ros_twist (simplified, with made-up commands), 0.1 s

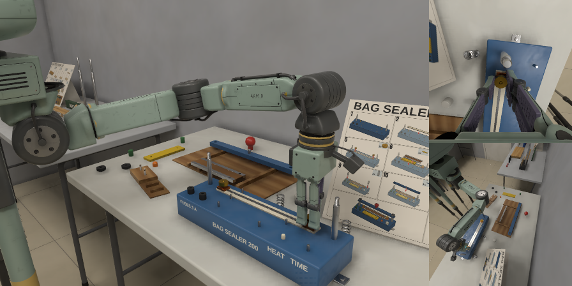R 557 -485 92, 0 0 -100, -99 -11 0, 22. Base. Camera 17 -796 462, 64 69 -33, 73 -69 -4

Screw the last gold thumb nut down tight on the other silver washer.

twist: {linear: {x: 0.000, y: 0.000, z: 0.000}, angular: {x: 0.02, y: 0.04, z: -0.02}}
gripper: {position: 0.032}
cmd_vel: {linear: {x: 0.000, y: 0.000}, angular: {z: 0.00}}
